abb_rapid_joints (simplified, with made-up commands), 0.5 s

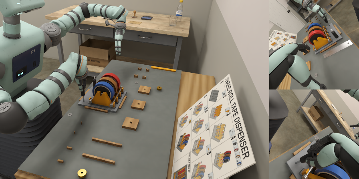R joints 88 52 -56 116 127 -76 -4, 412 -4 103, -2 4 -100, -26 96 5, 9, tips 13 27 104, 21 48 106, 5 50 106. L joints 84 103 -57 106 157 -81 -26, 478 315 175, 0 0 -100, -31 95 0, 81, tips 12 26 93, 18 -105 94, 3 -106 95. Torso joints 133. Base. Camera 820 -727 621, -18 82 -54, 97 25 5
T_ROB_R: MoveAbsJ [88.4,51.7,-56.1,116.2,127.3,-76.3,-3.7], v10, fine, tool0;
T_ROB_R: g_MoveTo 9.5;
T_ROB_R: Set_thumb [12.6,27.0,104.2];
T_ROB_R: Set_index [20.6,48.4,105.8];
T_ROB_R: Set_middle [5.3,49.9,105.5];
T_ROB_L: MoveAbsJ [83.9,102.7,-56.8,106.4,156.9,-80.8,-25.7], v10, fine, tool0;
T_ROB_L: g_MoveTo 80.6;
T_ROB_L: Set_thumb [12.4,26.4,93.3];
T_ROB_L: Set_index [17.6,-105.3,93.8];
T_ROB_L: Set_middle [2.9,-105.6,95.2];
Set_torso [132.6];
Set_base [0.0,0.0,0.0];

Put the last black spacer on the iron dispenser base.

T_ROB_R: MoveAbsJ [83.7,50.5,-57.7,116.4,121.8,-74.2,-5.9], v80, fine, tool0;
T_ROB_R: g_MoveTo 0.0;
T_ROB_R: Set_thumb [13.5,37.9,100.6];
T_ROB_R: Set_index [19.1,42.1,103.8];
T_ROB_R: Set_middle [5.0,44.4,103.3];
T_ROB_L: g_MoveTo 80.3;
T_ROB_L: Set_thumb [12.6,26.4,93.3];
T_ROB_L: Set_index [17.6,-105.8,93.2];
T_ROB_L: Set_middle [2.9,-105.6,95.1];
Set_base [-0.1,0.0,0.0];
